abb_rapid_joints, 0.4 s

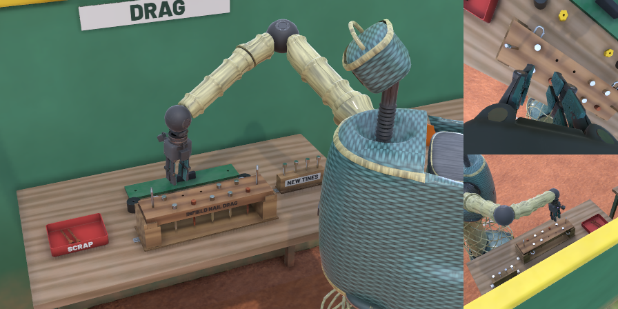R joints 121 39 52 110 -78 -68 -81, 717 -169 1012, 9 -6 -99, -60 -80 0, 36. Torso joints 669. Camera 27 1431 2116, 25 -82 -51, -96 -29 0
MoveAbsJ [121.2,38.7,52.5,110.5,-78.4,-67.8,-80.8], vmax, fine, tool0;
g_MoveTo 35.6;
Set_torso [669.5];

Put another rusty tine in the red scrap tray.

MoveAbsJ [118.3,43.2,50.2,114.7,-78.3,-64.9,-81.4], vmax, fine, tool0;
